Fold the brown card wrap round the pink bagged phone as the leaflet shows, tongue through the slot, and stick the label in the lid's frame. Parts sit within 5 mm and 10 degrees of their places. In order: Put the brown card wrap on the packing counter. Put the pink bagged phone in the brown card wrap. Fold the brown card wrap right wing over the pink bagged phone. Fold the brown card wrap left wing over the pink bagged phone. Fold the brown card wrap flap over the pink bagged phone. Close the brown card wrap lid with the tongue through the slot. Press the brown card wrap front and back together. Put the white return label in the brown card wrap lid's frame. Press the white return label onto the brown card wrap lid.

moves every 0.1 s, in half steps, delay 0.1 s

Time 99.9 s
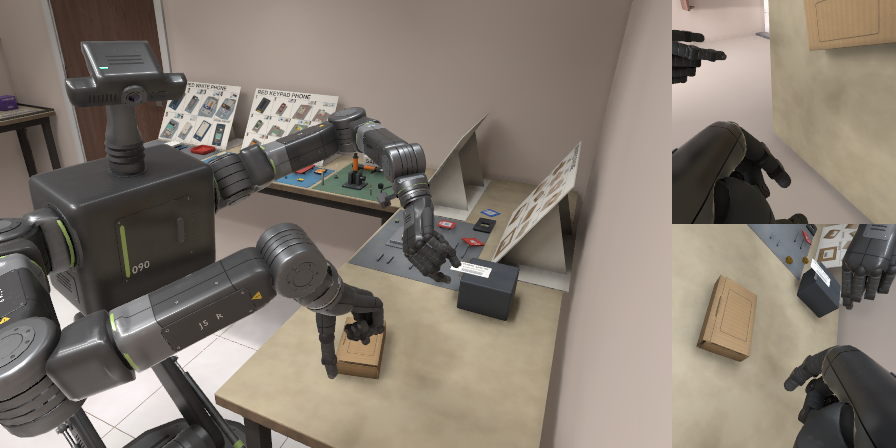C525 R506619392515598486557503582051t515502625i515592625m506543574r490540566l478539559e418591349 L549616444573563473561458567015t515474625i515433626m506457575r490460566l479461560e508572544

L500544590574526475500e503494493
L525530597572518467500e503500495
L548502590567510454500e504502493
L561480578559504445500e504502493
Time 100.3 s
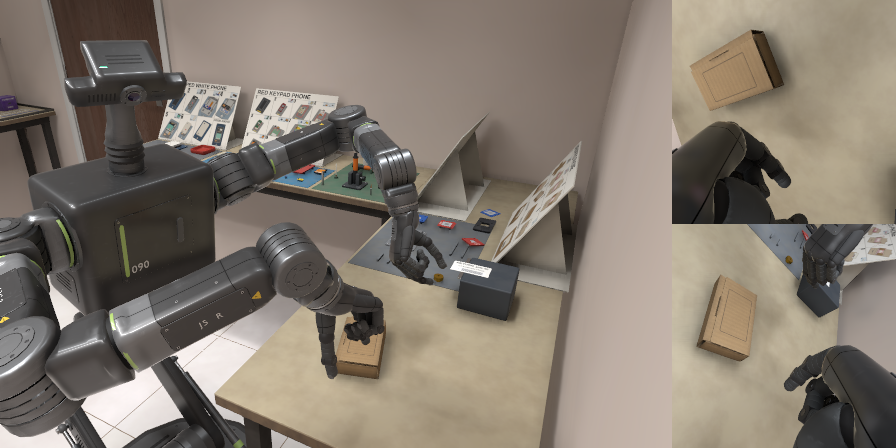C525 R506619392515598486557503582051t515502625i515592625m506543574r490540566l478539559e418591349 L552624462582557490557423527015t515474625i515433626m506457575r490460566l479461560e508572544

L560464554545502446500
L547462534531500456500
L526472516516500474500
L508486506506498488500
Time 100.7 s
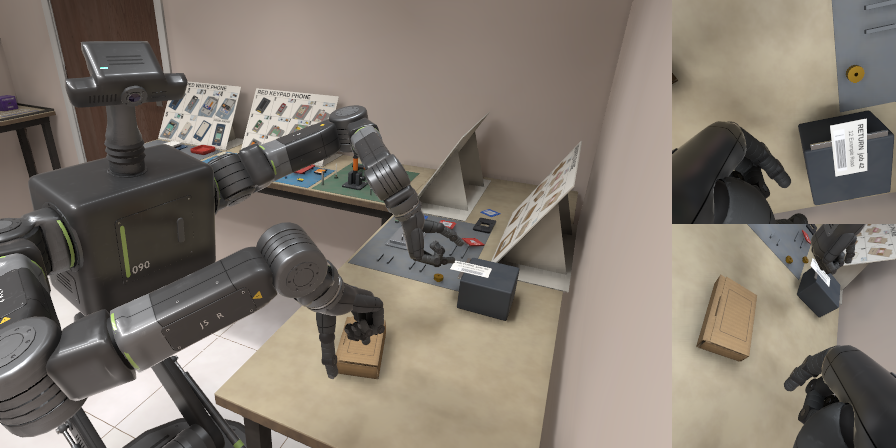C525 R506619392515598486557503582051t515502625i515592625m506543574r490540566l478539559e418591349 L563617472596528500528404501015t515474625i515433626m506457575r490460566l479461560e508572543

hold
hold
hold
B497497505
